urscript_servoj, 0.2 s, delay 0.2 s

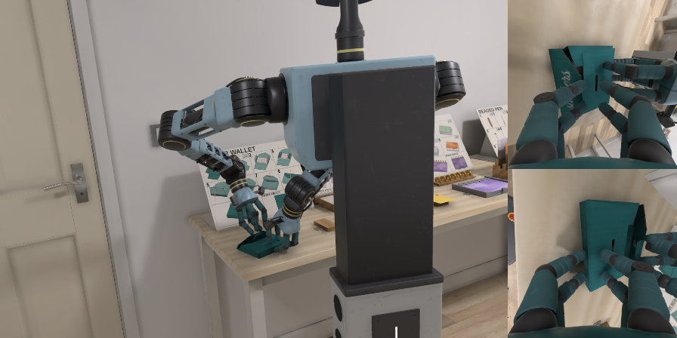R joints 66 -12 -124 89 -150 64 -81, 313 157 824, 43 26 -86, 74 45 51, 18, tips 18 -16 131, 19 18 131, -19 19 131, -19 -16 131. L joints 72 48 -108 86 -68 72 -121, 369 211 863, -46 -28 -84, -72 -44 54, 17, tips 19 18 131, 19 -15 131, -19 -15 131, -19 18 131. Torso joints 794. Base. Camera -906 363 1350, 97 -12 -22, -14 -99 -8
servoj([1.1497, -0.2114, -2.1637, 1.5533, -2.6200, 1.1175, -1.4180]) # right
rq_move(215) # right
set_thumb([0.018, -0.016, 0.131]) # right
set_index([0.019, 0.018, 0.131]) # right
set_middle([-0.019, 0.019, 0.131]) # right
set_ring([-0.019, -0.016, 0.131]) # right
servoj([1.2571, 0.8452, -1.8766, 1.4934, -1.1906, 1.2569, -2.1035]) # left
rq_move(217) # left
set_thumb([0.019, 0.018, 0.131]) # left
set_index([0.019, -0.015, 0.131]) # left
set_middle([-0.019, -0.015, 0.131]) # left
set_ring([-0.019, 0.018, 0.131]) # left
set_torso([0.794])
set_base([0.000, 0.000, 0.0000])

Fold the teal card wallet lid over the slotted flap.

servoj([1.1486, -0.2114, -2.1641, 1.5511, -2.6205, 1.1158, -1.4179]) # right
rq_move(216) # right
set_thumb([0.019, -0.016, 0.130]) # right
set_middle([-0.019, 0.017, 0.130]) # right
set_ring([-0.019, -0.017, 0.131]) # right
servoj([1.3005, 0.8156, -1.8735, 1.3705, -1.1431, 1.3269, -2.1851]) # left
rq_move(209) # left
set_index([0.019, -0.019, 0.131]) # left
set_middle([-0.019, -0.020, 0.132]) # left
